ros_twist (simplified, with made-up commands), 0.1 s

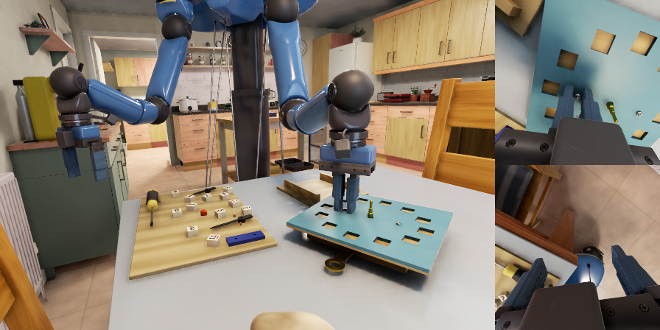R 590 -148 103, 0 0 -100, 0 -100 0, 94. L 473 467 52, 0 0 -100, 20 98 0, 14. Base. Camera 1005 506 267, -88 -42 -24, -42 91 -5

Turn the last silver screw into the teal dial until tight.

right_twist: {linear: {x: 0.000, y: 0.000, z: 0.000}, angular: {x: 0.00, y: 0.00, z: 0.00}}
right_gripper: {position: 0.094}
left_twist: {linear: {x: 0.000, y: 0.000, z: 0.000}, angular: {x: 0.00, y: 0.00, z: 1.78}}
left_gripper: {position: 0.014}
cmd_vel: {linear: {x: 0.000, y: 0.000}, angular: {z: 0.00}}
